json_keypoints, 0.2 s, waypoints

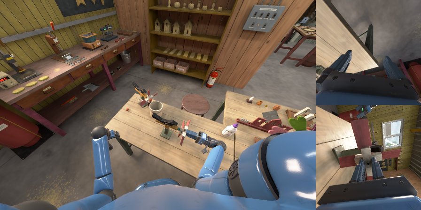R 412 -280 164, 58 81 -1, 1 0 100, 23. L 490 278 111, 29 4 -96, -20 98 -2, 94. Base. Camera 107 -13 877, 64 -11 -76, -17 -99 0
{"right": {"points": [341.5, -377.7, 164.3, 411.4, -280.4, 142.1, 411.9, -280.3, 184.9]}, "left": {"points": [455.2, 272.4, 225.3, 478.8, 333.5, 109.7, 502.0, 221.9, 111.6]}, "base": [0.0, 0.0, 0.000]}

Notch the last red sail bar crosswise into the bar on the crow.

{"right": {"points": [352.4, -361.3, 163.8, 422.8, -264.2, 146.6, 422.3, -263.7, 180.4]}, "left": {"points": [455.0, 273.0, 225.7, 478.4, 333.5, 109.7, 501.2, 221.8, 112.0]}, "base": [-0.5, -0.2, 0.000]}
